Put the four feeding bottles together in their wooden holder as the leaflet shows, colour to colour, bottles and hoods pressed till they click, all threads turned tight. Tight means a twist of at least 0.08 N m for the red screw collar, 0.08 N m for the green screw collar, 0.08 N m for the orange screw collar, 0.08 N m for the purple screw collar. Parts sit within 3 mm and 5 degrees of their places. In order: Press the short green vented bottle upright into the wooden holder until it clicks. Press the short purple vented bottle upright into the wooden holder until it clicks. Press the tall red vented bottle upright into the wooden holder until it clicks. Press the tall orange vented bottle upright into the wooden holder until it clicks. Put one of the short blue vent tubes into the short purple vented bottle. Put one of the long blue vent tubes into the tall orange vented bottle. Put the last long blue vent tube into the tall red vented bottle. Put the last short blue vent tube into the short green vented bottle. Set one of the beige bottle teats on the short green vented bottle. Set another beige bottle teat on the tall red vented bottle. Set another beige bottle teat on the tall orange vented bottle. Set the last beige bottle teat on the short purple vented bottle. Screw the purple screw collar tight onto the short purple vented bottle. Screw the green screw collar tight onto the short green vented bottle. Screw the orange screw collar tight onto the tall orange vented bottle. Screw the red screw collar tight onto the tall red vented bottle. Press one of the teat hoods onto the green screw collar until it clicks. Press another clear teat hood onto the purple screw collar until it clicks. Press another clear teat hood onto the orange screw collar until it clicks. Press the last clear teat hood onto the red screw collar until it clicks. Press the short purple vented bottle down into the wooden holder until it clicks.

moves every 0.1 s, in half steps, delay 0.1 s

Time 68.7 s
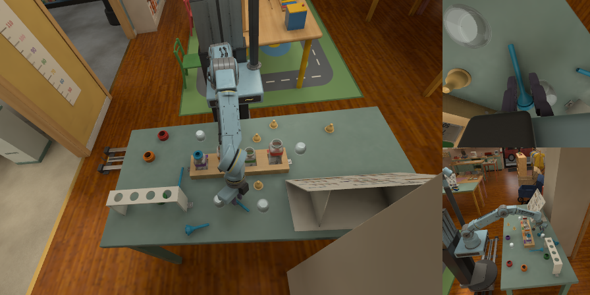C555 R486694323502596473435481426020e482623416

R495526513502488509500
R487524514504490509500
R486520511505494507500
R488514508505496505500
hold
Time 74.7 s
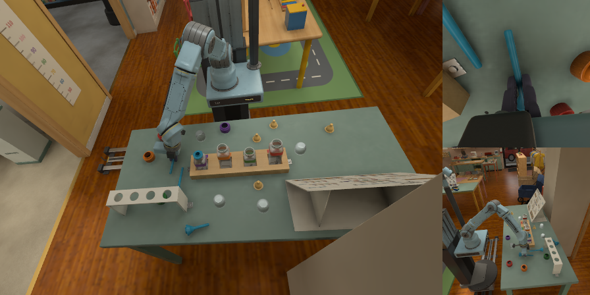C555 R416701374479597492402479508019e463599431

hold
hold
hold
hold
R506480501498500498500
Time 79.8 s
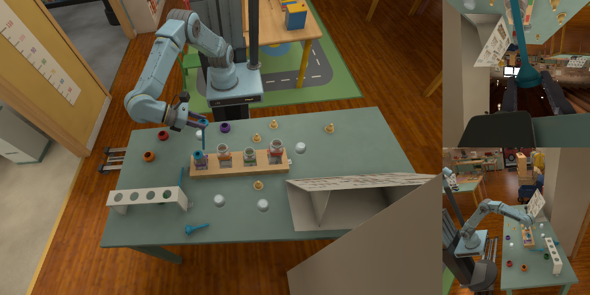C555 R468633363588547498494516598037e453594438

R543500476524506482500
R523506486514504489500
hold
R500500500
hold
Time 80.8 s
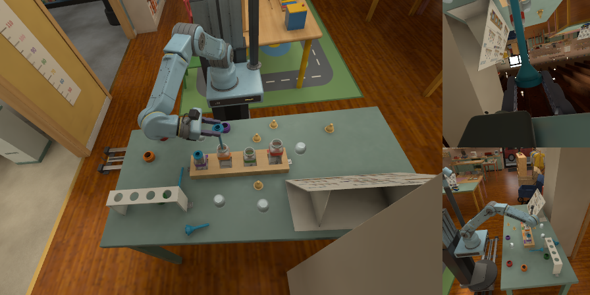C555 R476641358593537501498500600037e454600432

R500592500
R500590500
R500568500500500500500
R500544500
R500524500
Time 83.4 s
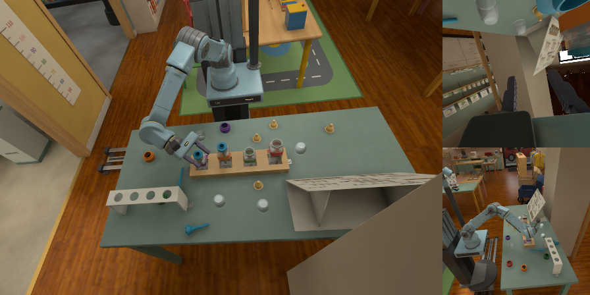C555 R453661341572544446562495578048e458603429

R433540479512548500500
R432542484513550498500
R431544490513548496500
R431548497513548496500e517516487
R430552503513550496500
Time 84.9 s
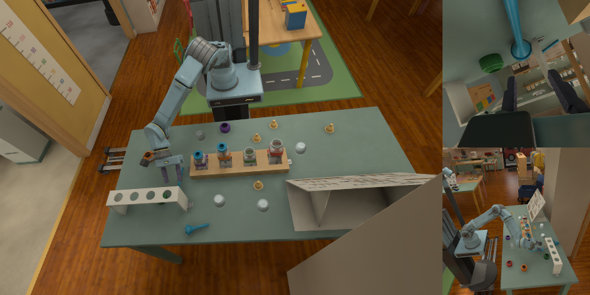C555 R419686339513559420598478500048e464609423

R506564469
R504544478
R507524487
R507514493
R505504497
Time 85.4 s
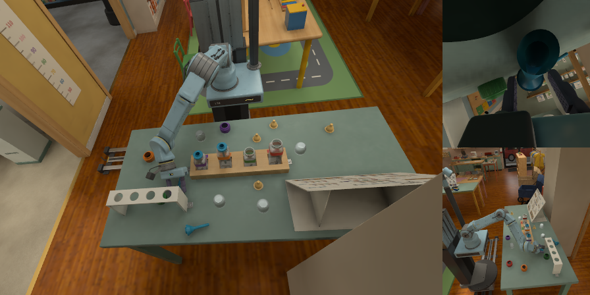C555 R421699333513559421598478500048e463620417

hold
R500500500
R500500502500500500486
hold
hold
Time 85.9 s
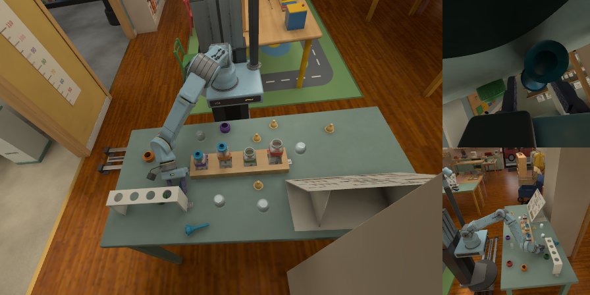C555 R421699333513559421598478500046e463620417

hold
R500500500500500500494
hold
hold
R500482500502496502500
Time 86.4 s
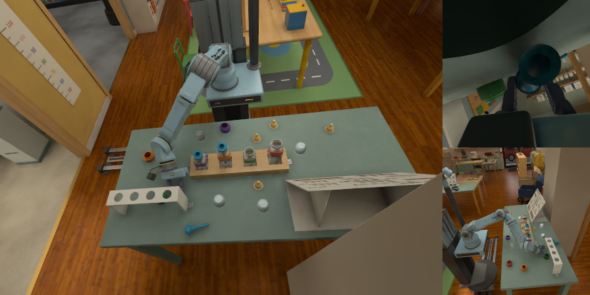C555 R421699333513559421598478500037e463620417

R501464504504490503500e502480509
R504462521509476504500
R507474538513462507500
R502482549513456507500
R506490554511452506500
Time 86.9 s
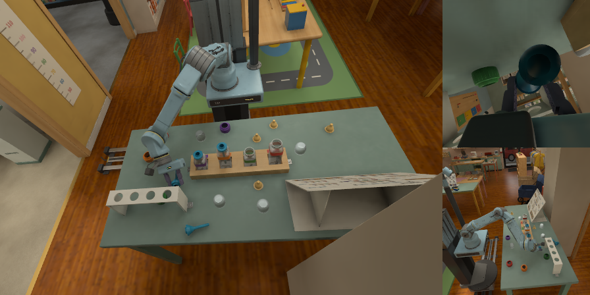C555 R421692339527566429596482520037e461615420

R505494556511450504500
R504498560510450502500
R504500560508450502500
R504500560506448499500
R504502560505450497500
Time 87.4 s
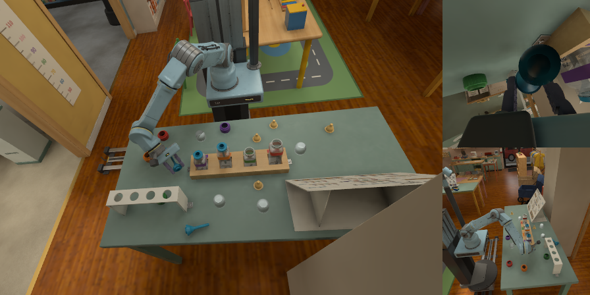C555 R423691357553572456576482563037e448611425

R502504562503450496500
R503504558501450494500
R504504560502448492500
R503506560500450490500
R503506560498450487500
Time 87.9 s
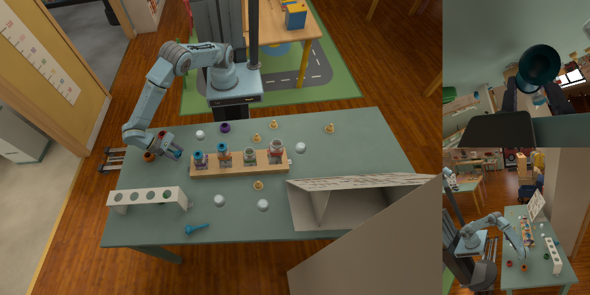C555 R423692373571569487538478590037e436613429

R503508558497452485500
R503508556497454483500
R501508545499464485500
R500508533498474489500
R500504518497486493500
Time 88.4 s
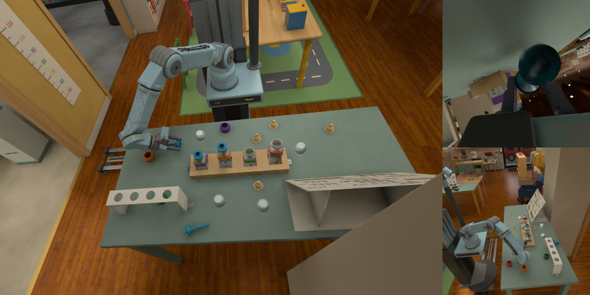C555 R423694386579560512503477597037e428616431

hold
hold
hold
R500508500502498500500
R502514500
R502518500500500498500
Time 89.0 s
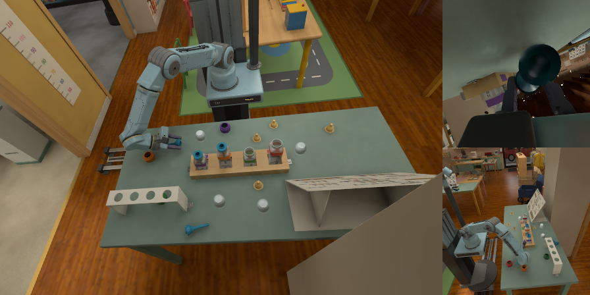C555 R423695387579559515498477597037e426618430

R500518502
R498516500
R500512500
hold
R500502500
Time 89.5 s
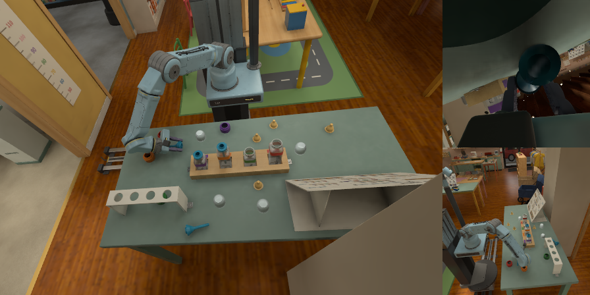C555 R423699387580558515498478597037e425620430

hold
hold
R500500500500500500511
hold
hold
hold
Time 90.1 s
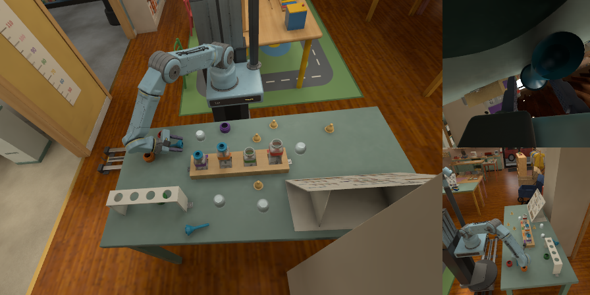C555 R423699387580558515498477597048e425620429

hold
hold
R490480500
R482462500499500504500
R484466501497498518500
R492482500494496531500
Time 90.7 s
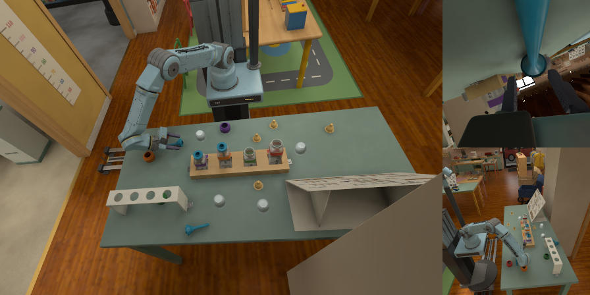C555 R420694387576563515499478598048e427616431

R500488500492494539500
R502490502492494541500
R504492503492496541500
R504492501494496542500
R506492501494494542500
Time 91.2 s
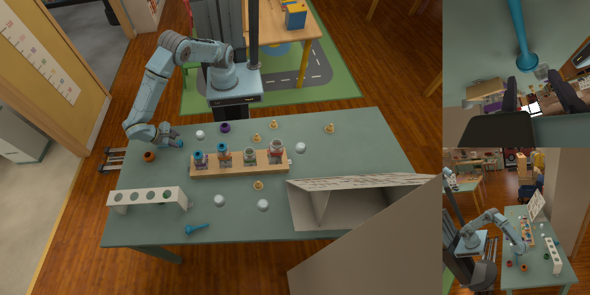C555 R421691388550586512501485599048e440605433

R506492501492494541500
R505492503491496543500e577464511
R507492504492496541500
R508494502494494542500
R506494501494496542500
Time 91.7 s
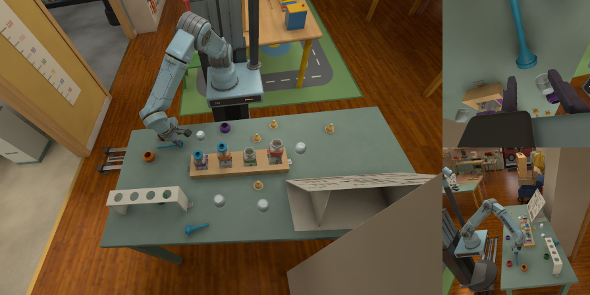C555 R423689388508599506500494600048e463593437

R508494502492496541500
R508494502492494539500
R508498502493496533500
R506502501495498524500
R500500502500498512500
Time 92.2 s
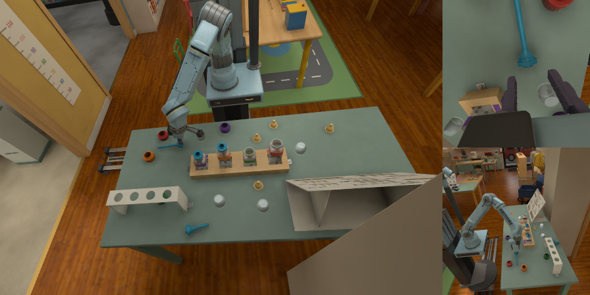C555 R425688389477597500497500600048e478590439

R500500500
hold
hold
R492526498500502500500
R484550497
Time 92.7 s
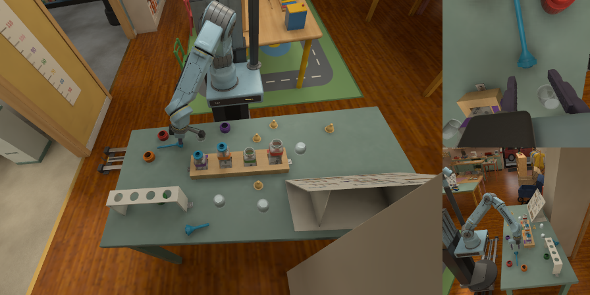C555 R424690389474597500497500600048e481592438

R484552499
R489536504
R495520505
R497512505
hold
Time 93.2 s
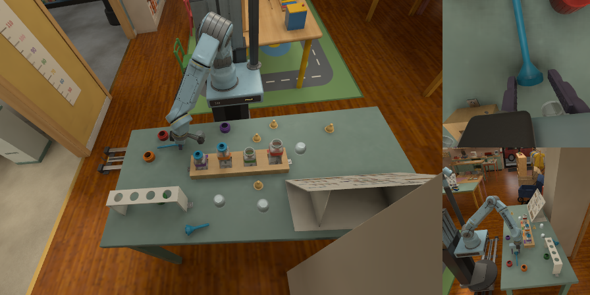C555 R421699389474597500497499600048e478596433

hold
R500500500500500500486
hold
hold
R500500500500500500494
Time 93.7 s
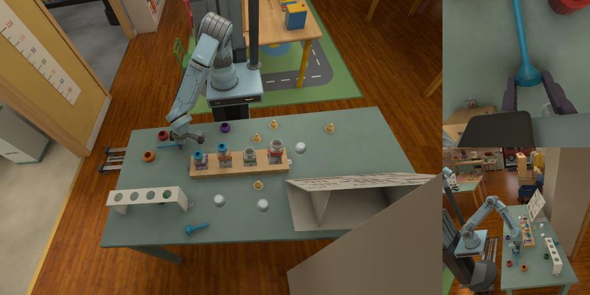C555 R421699389474597500497499600037e478596433

hold
hold
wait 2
R502478498498502498500
R509452498495502493500
R528432493489504484500
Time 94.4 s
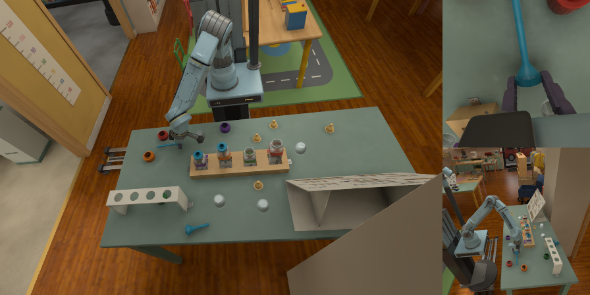C555 R422694389476597498498501600037e478593436

R548422485485508475500
R565420478483510470500
R576426476484512466500
R580432475484510466500
R583434473484510466500
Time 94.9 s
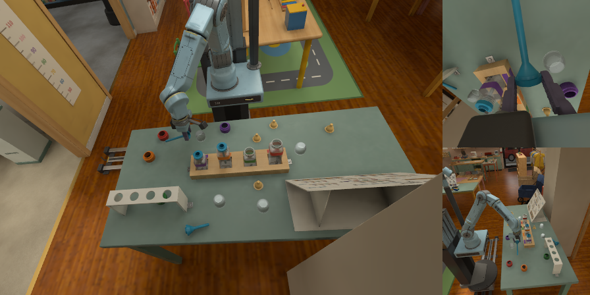C555 R440673384503599485510515598037e475581451

R587436472486510467500
R587438472487510465500
R589438473487510465500
R589442473489508465500
R589444471490508466500
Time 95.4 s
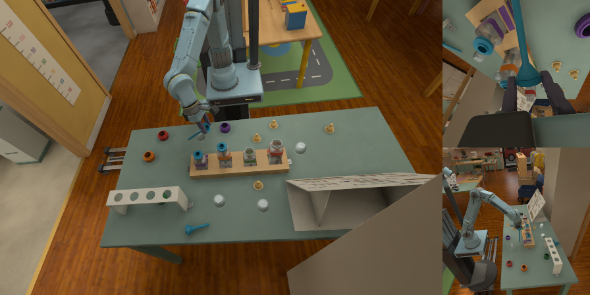C555 R464656376532590471525521594037e476575460

R591442471489508463500
R591446473489508463500
R591448471491508464500
R594448470493506462500
R595450472493506462500
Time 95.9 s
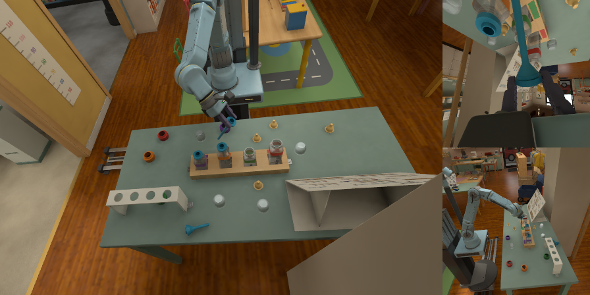C555 R490641368558572461539517590037e477574462

R595456472493506464500
R598460470493504464500
R598468470495504462500
R595478472495504464500
R574494478496502471500
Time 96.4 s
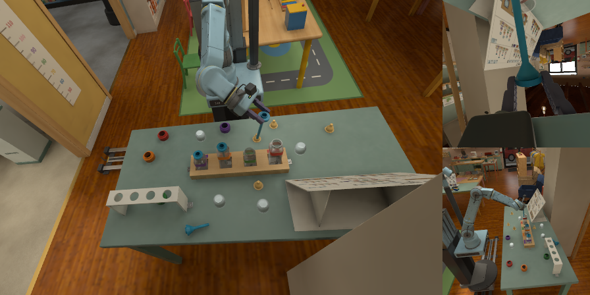C555 R517631361577546455547507588037e481576459

R552508484496500477500
R529512489498500487500
hold
hold
hold
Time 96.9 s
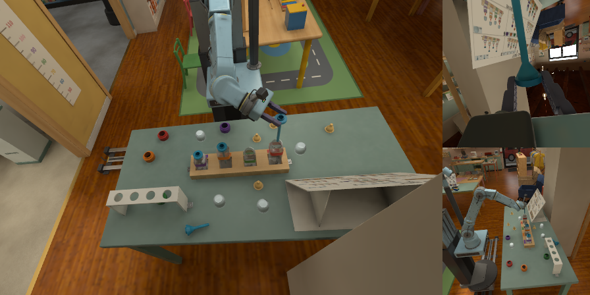C555 R524632358581537454548503588037e483578456

R498522500
R498544500502500500500
R498570498e509520473
R498584500
R500592500
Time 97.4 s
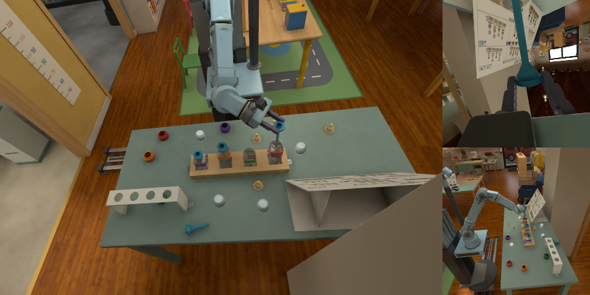C555 R524643358581537455548502588037e484581452

R498592500
R500570500
R500544502
R500522502
R500514500
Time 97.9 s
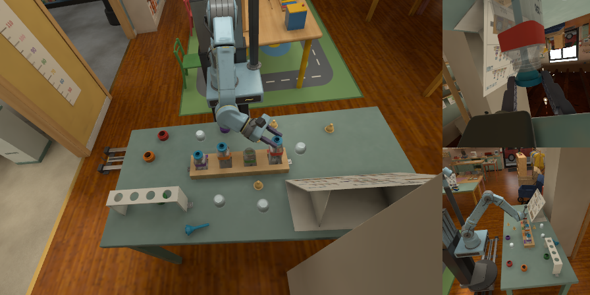C555 R523662358581537454548502588037e485588442

R500506500
R500502500
hold
hold
R500500500500500500511
hold
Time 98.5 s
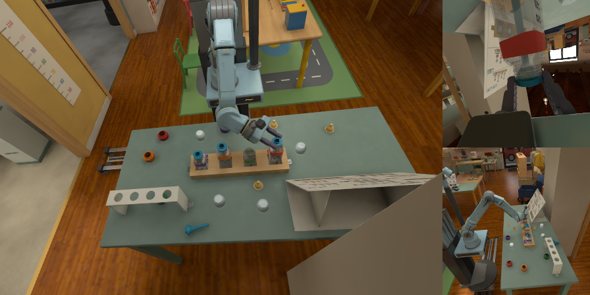C555 R524663358581537455548502588037e485589442

hold
hold
hold
hold
R487482502495498503500
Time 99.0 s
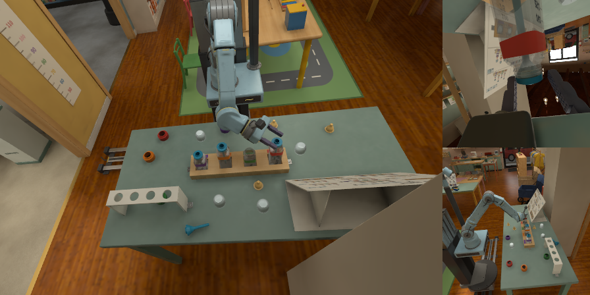C555 R524663358581537455548502588048e485589442

R476466506488496510500
R471456511473492525500
R471458513460486539500
R465458511452482546500
R460460506452480546500
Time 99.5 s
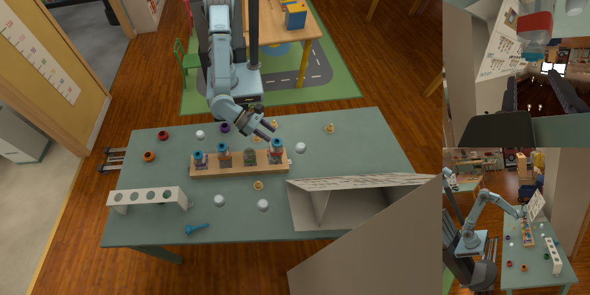C555 R517653360576543451537534587048e483583449

R456466497454478546500
R449472490456478548500
R446480485458478549500
R446488483460476549480
R443494477459474553500
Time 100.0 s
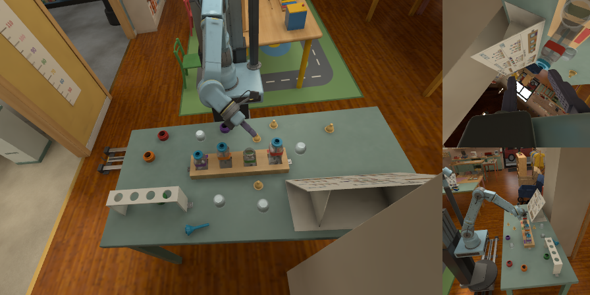C555 R503646359565553445494576565048e479578457

R444500473461472551500
R447504471463472552500
R449508470467472553500
R451512468469470553500
R450514466469468555500
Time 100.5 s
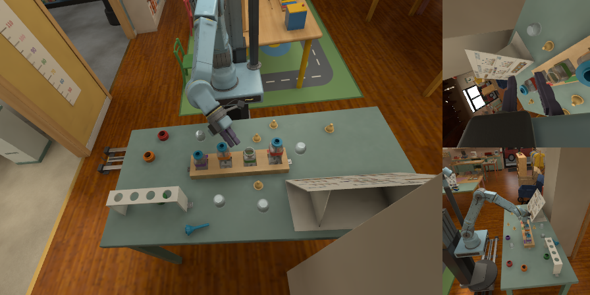C555 R487647350550563440435573523028e475580453

R452516466471468553500
R454518466473466554500
R454522464475464556500
R456522465477464557500e496522471
R458522465479464555500e498522471
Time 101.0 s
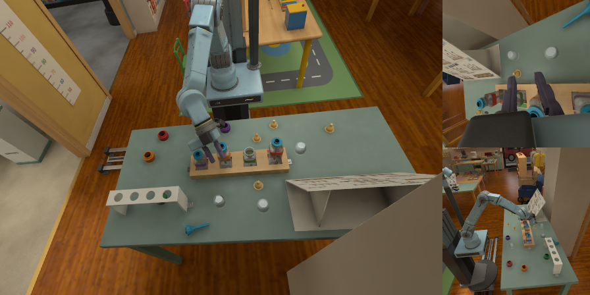C555 R475651341537569438408536485028e473584447

R458526463481462555500
R458528463483462556500
R460528464485462556500
R463530462487460557500
R463532462489460557500
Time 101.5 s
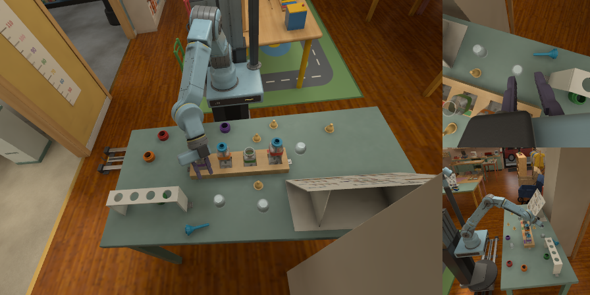C555 R464659331521574437416481449028e471591439

R465532462491460557500
R469532463493460556500
R469534463495460554500
R470536464497458555500
R470538464499458557500
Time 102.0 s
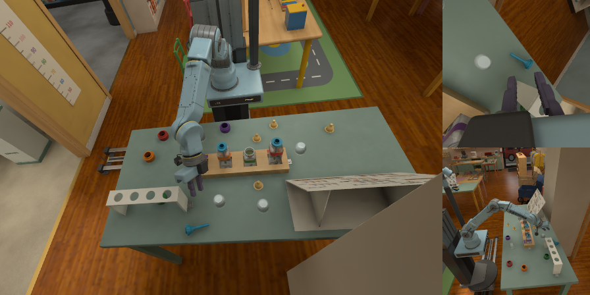C555 R453669320504578437469441425028e469603427

R474540464501458555500e511550463
R479542463505458556500
R481542464508458555500
R482544466508458555500
R486546467510458553500
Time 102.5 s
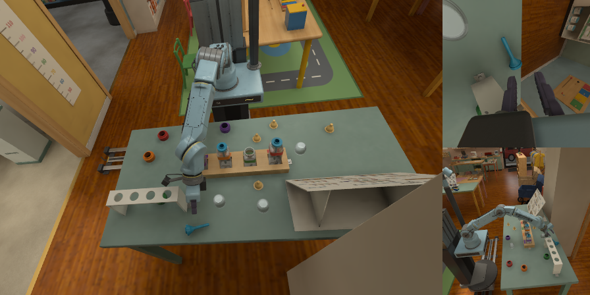C555 R448680311489579439527444422028e471615419

R494546468512458553500
R496544471515460550500
R500538478514466542500
R501530484510476531500
R500514492505488517500
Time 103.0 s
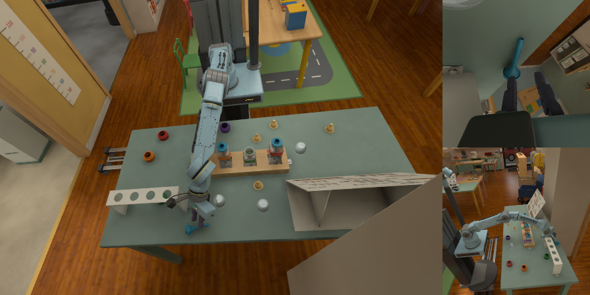C555 R446692303474578443574478436028e473634411

R501504496
hold
hold
R502512500
R504524501
R504530501
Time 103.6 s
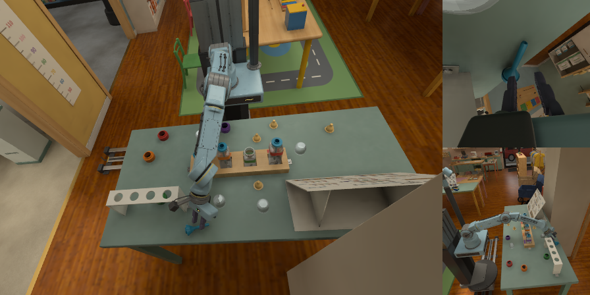C555 R447694303473577443576480438028e474636410

R500528500
R500522500
R500516500
hold
R500502500
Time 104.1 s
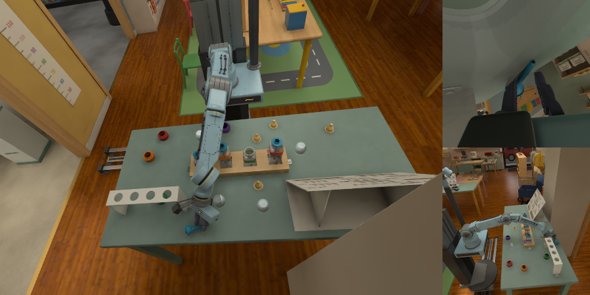C555 R447700303473577443576480438028e474639410

R500500500500498500472
hold
hold
hold
hold
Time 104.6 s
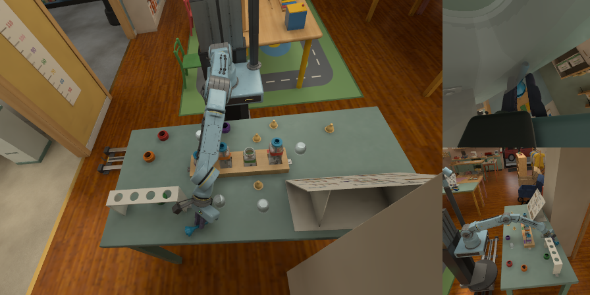C555 R447700303473577442576480438009e474638410

hold
hold
hold
hold
hold
R498480500500504498500
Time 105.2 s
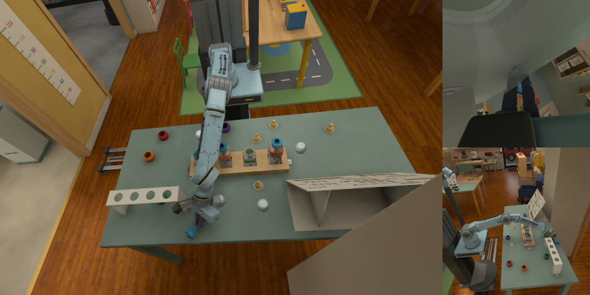C555 R447700303474577442576480438008e474638410

R499454504500506498500
R505424517500512500500
R510412533500520502500
R517410550500524502500
R520420563500524500500e563418543
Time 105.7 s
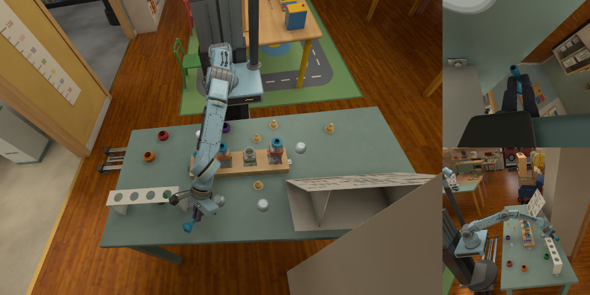C555 R448683308467577445568480430008e481624415

R523426572502524500500e566422550
R525436578502524500500e564428556
R528444585500524500500
R531448590500524500500
R532456594502524500500
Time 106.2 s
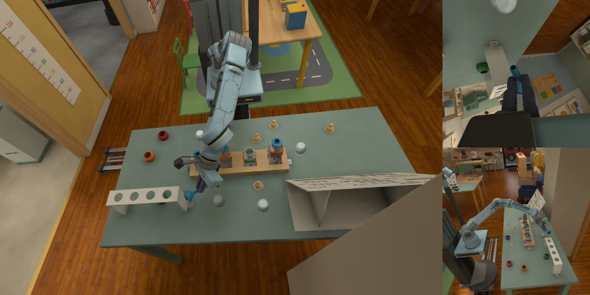C555 R456665329456577454551479417008e498603431

R532464594502524500500
R534472598502524500500
R533480600502524502500e562468569
R535490601502526502500e564476568
R537500601502526500500e558480567
